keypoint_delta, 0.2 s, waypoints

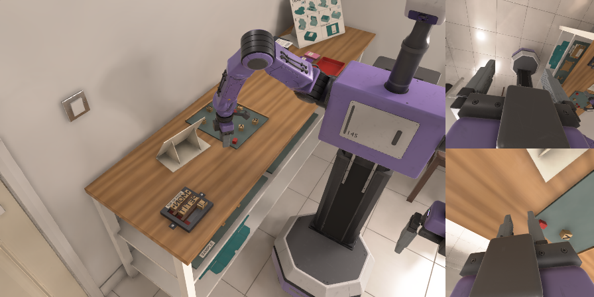R 8 950 995, 0 100 -1, -29 1 96, 31. L 380 563 279, 0 100 0, -82 0 57, 94. Base. Camera 1033, 0 71 71, 100 0 0

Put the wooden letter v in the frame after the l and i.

R539502576489500501508499504 L500500500500500500500500500 B500500500
